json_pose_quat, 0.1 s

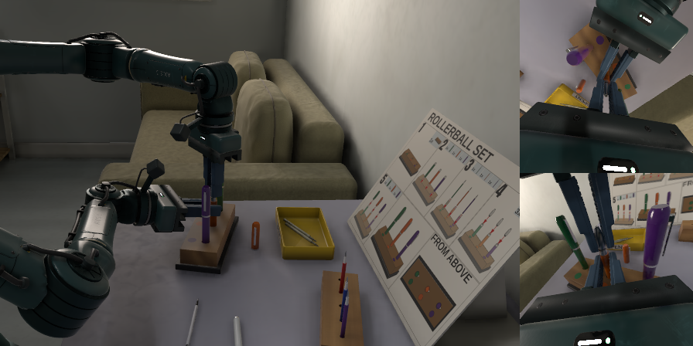R 530 106 81, 96 19 -19, 20 -98 1, 13. L 531 106 123, 0 0 -100, -39 92 1, 11. Base. Camera 369 -802 548, 25 89 -39, 97 -25 5
{"right": {"position": [0.530, 0.106, 0.081], "rotation": [0.058, -0.768, -0.081, -0.632], "gripper": 0.013}, "left": {"position": [0.531, 0.106, 0.123], "rotation": [0.002, 0.199, -0.980, -0.002], "gripper": 0.011}, "base": [0.000, 0.000, 0.000]}

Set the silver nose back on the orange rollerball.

{"right": {"position": [0.530, 0.104, 0.081], "rotation": [0.053, -0.767, -0.083, -0.633], "gripper": 0.000}, "left": {"position": [0.532, 0.105, 0.122], "rotation": [0.001, -0.051, -0.999, -0.003], "gripper": 0.000}}
